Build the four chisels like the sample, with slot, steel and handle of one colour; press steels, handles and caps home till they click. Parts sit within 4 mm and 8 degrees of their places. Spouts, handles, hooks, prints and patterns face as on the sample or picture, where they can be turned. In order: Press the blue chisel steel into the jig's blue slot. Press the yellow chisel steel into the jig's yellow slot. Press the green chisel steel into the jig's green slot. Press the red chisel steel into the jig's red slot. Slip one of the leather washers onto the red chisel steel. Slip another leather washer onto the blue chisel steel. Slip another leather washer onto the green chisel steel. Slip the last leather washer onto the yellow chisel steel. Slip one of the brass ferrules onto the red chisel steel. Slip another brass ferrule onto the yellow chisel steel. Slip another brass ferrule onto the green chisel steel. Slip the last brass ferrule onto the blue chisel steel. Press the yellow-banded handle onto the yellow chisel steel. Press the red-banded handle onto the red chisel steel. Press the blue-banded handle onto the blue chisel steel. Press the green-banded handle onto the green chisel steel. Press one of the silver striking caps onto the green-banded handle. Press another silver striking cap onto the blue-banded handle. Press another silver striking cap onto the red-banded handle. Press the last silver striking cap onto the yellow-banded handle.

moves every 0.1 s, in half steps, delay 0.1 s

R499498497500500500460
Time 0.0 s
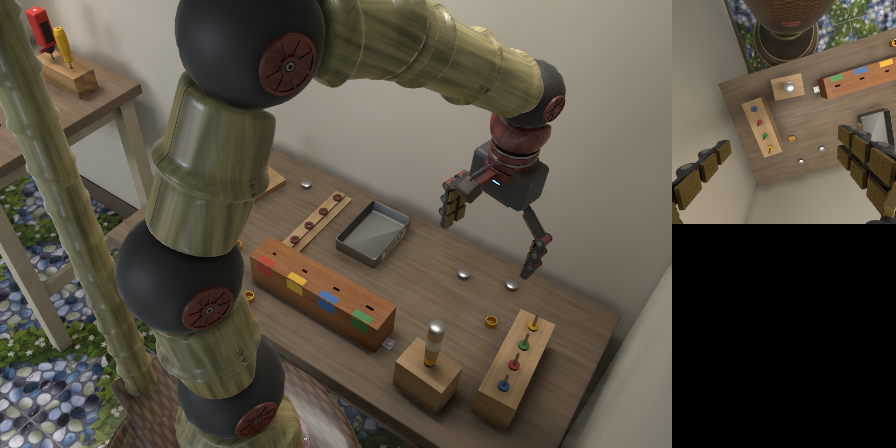C546 R561677407500600500436500577132e485560353

R506506489500508500460
R515518481500518500460
R524528472500528500500
R530534466500534500460
R531536464501536498460
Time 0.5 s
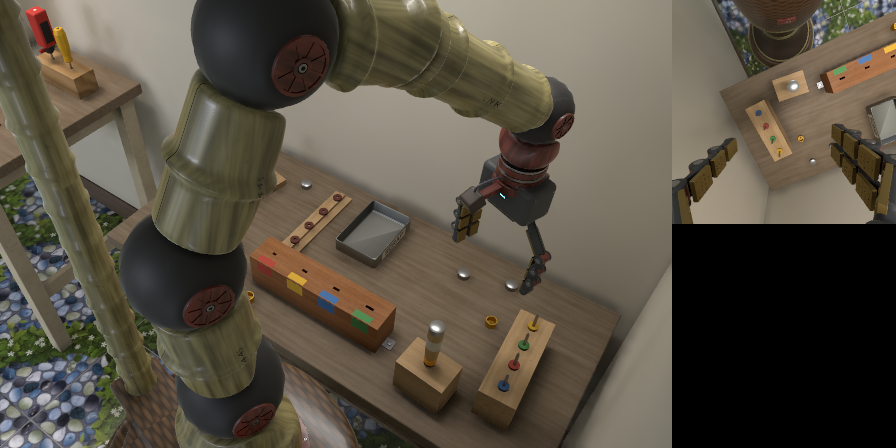C546 R566683402500600500451500587112e489561354

R529536463501534498460
R526536464500534500460
R528536465498536499460
R528540470498536499460
R523544474500536500460
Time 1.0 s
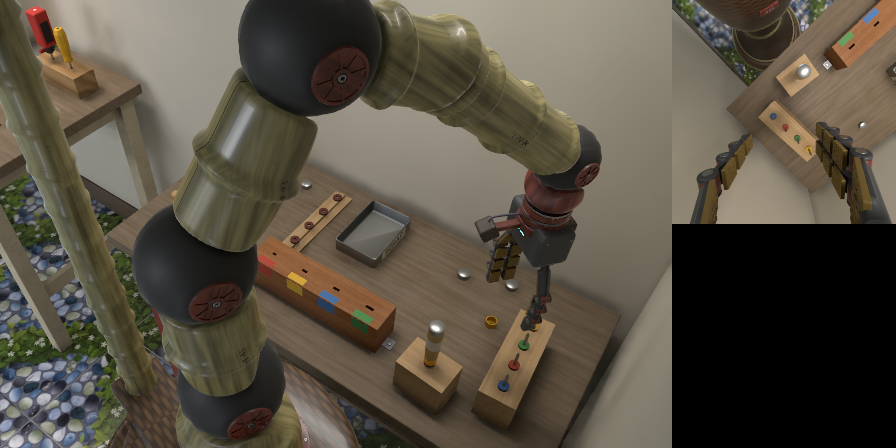C546 R574694394500600500483500598078e498564356

R518548476501536498460
R514550478499534497460
R510552482498534499460
R508554489500536500467
R508556490501536498500
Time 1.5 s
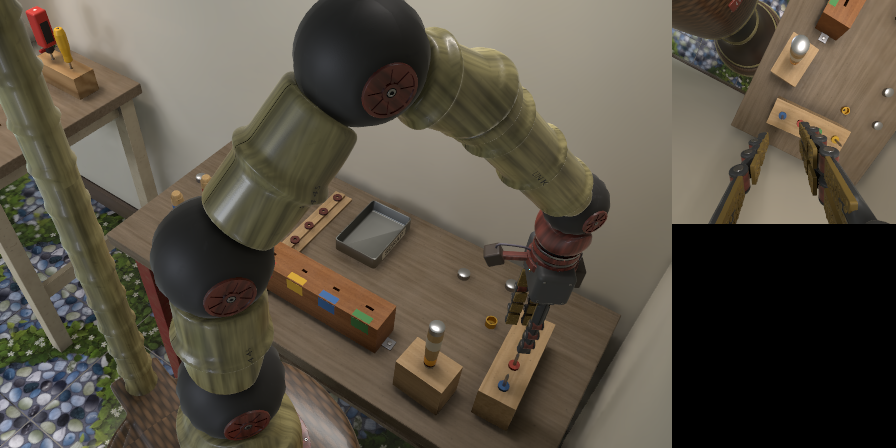C546 R578708389499600500516500599033e508568358

R505556491499534497500
R502554492499534497500
R500554496500536500500
R499550497500532500500
R499542497501528498500
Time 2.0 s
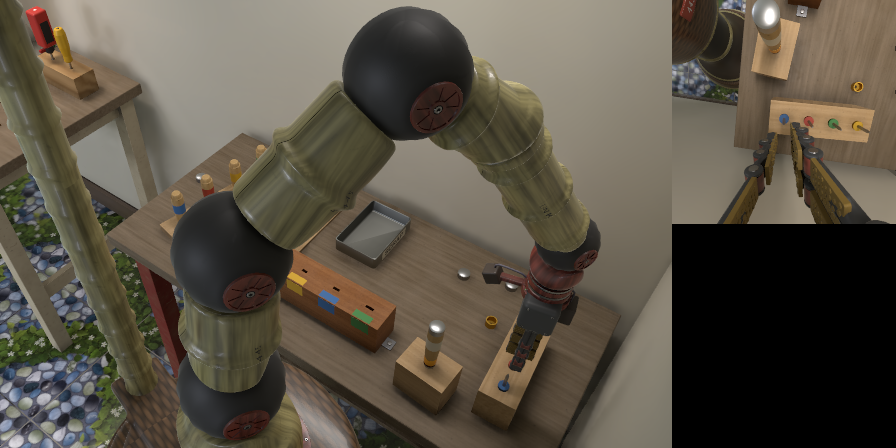C546 R579724388499600500547501588018e517575362

R499526497501518498500
R496508498
hold
hold
R498498499500500500500
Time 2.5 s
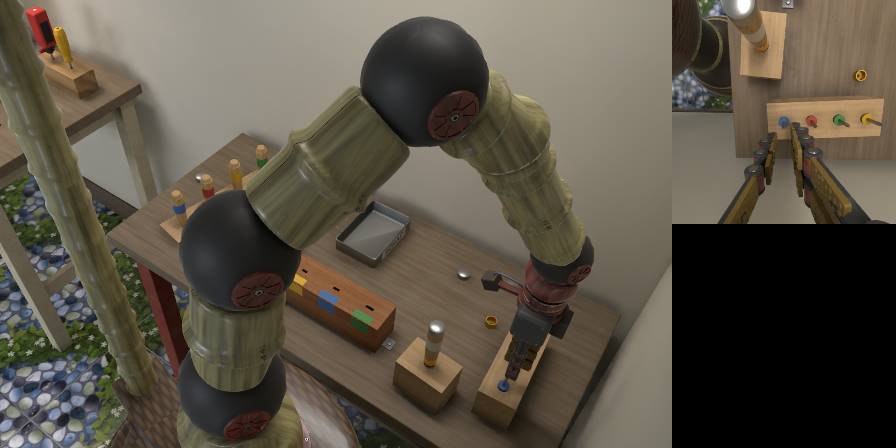C546 R579728387500600500554500584018e519576362

hold
R500502500
R498520499
R499540497
R499550497
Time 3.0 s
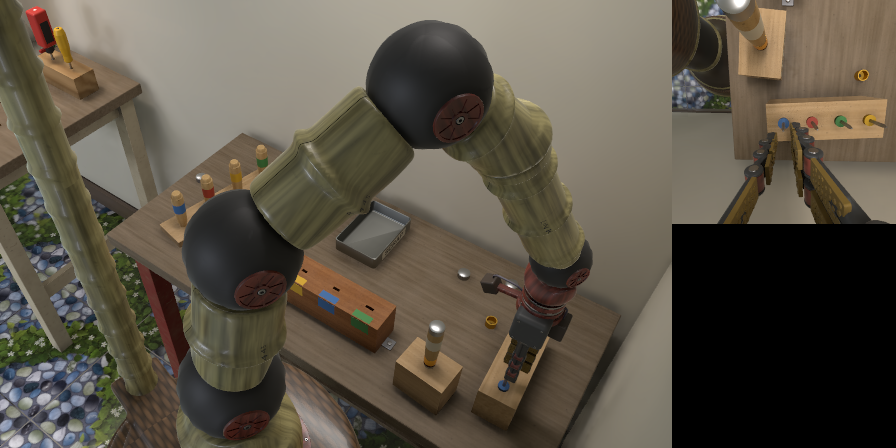C546 R579733388500600500554500584018e523579364

R499548497
R498534499
R496520498
R496506498
hold
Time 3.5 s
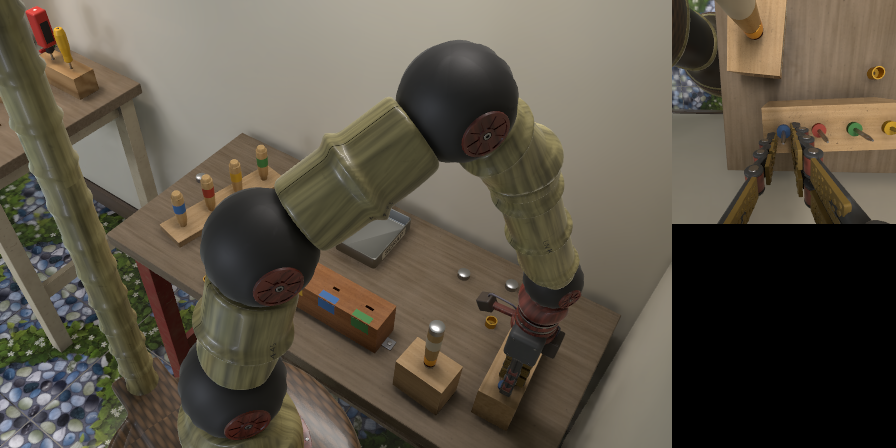C546 R580742387500600500554500584018e528584366

hold
R500496500500500500482
hold
hold
hold
hold
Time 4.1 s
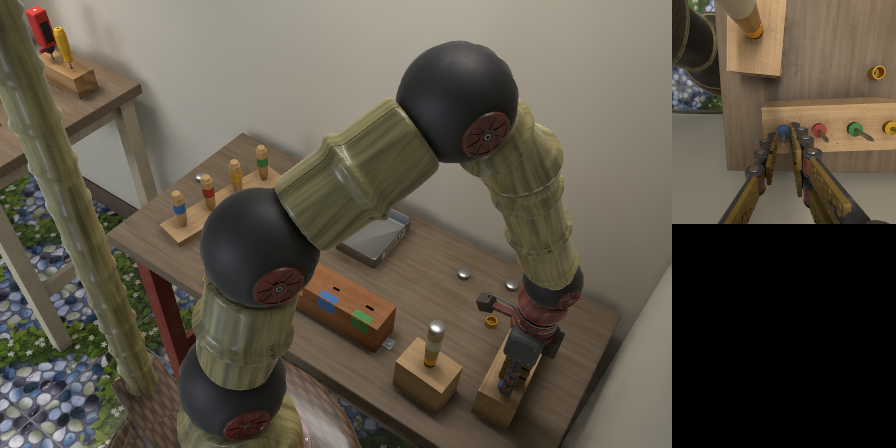C546 R580742387500600500554500584015e528584366

hold
hold
hold
hold
hold
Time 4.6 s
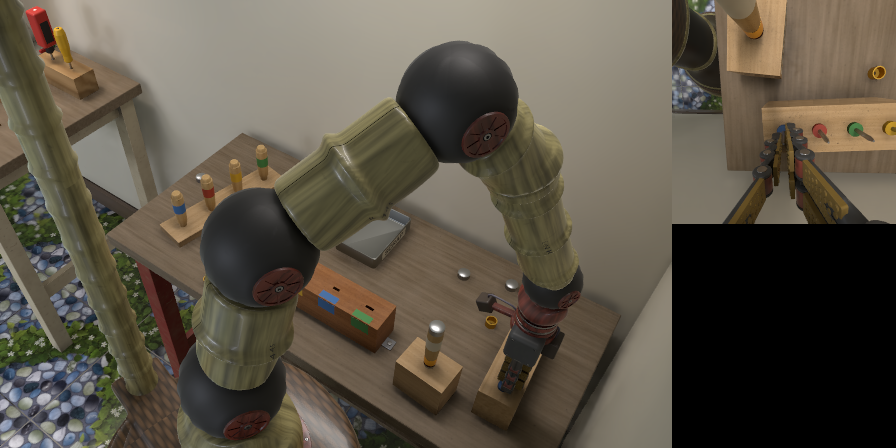C546 R580742387500600500554500584005e528584366

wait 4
R496496498
R496494498
hold
hold
R498492499
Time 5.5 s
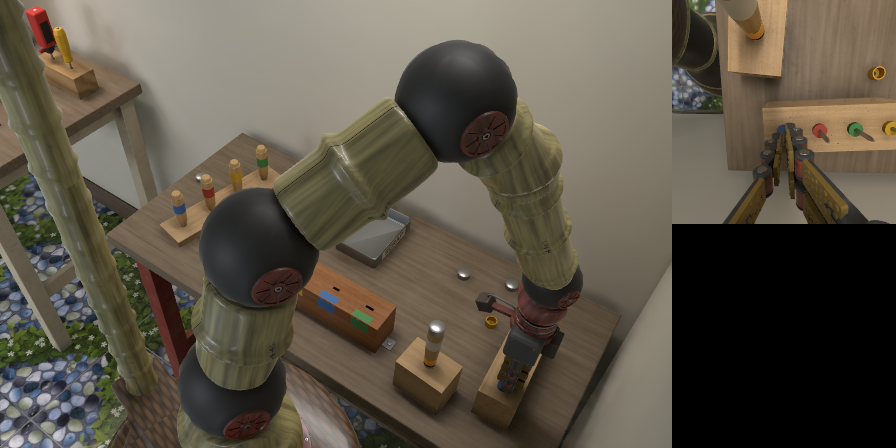C546 R579741387500600500554500584004e528583366

R498474499
R498448499
R498416499
R498396499
R498388499500498500500
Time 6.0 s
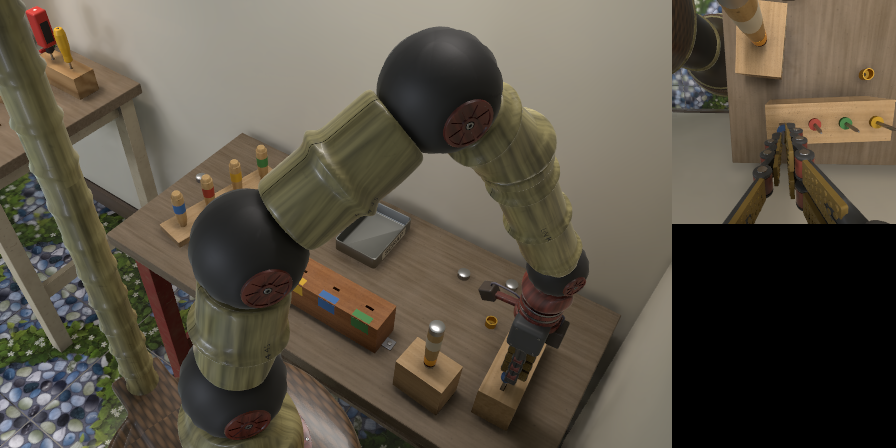C546 R579728387500600500554500584004e517575362

R496394503499494502500
R484412516499482502500
R470436534499470502500
R453466549500464500500
R444488561500462500500
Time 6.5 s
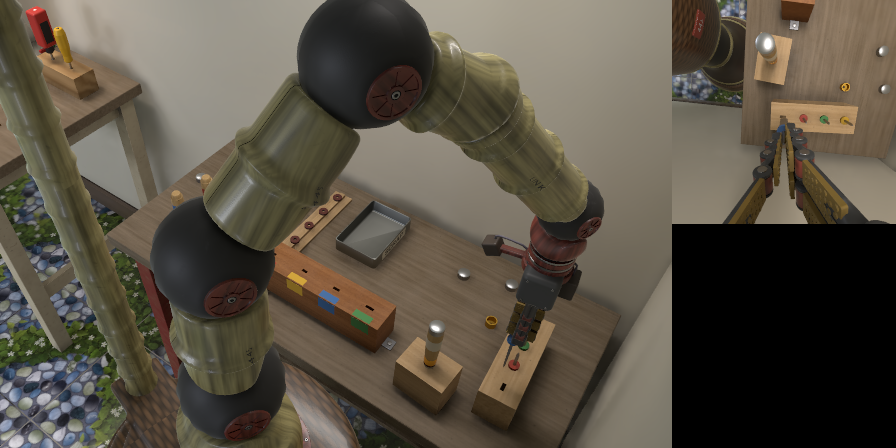C546 R575706392500600500539500592004e503567359

R440502563502462501500
R441508561501462503500
R440510560502462501500
R440510560502460501500
R439508558502460501500
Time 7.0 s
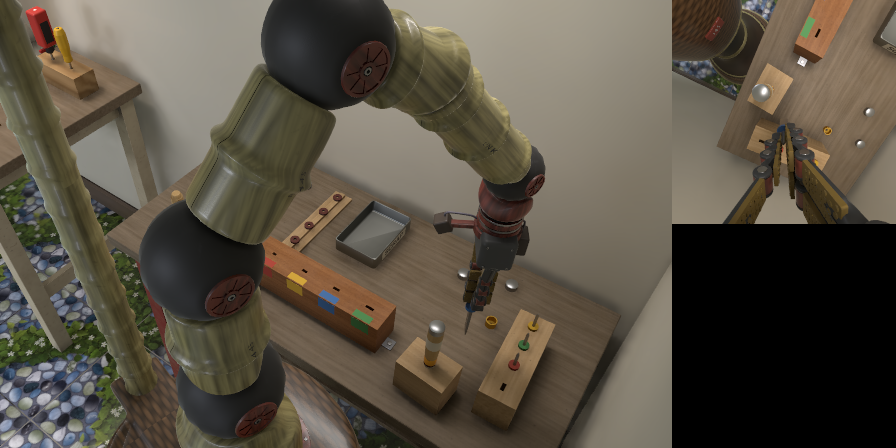C546 R559708409501600499505501600004e497567364

R436510554501462503500
R433510552501462503500
R430510549504462502500
R429510546504462502500
R429510543502462501500
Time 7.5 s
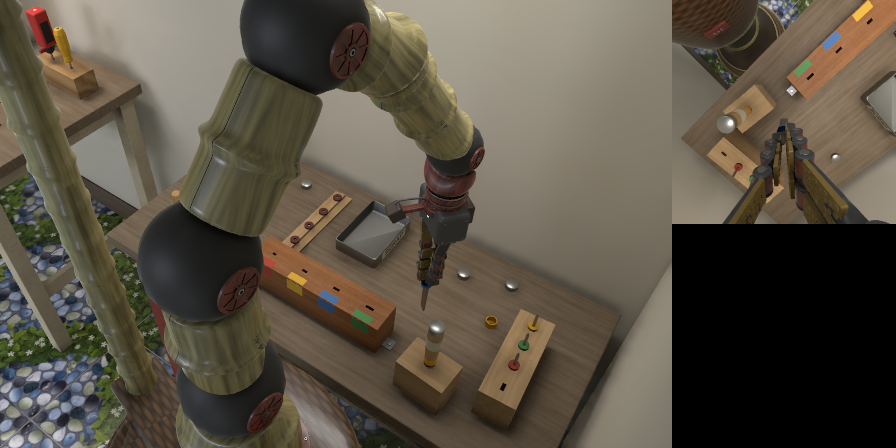C546 R542711424501600500470501595004e492567369

R426510539502462501500
R424510538501462503500
R424508536501462503500
R424508536501462503500
R422510535502460501500
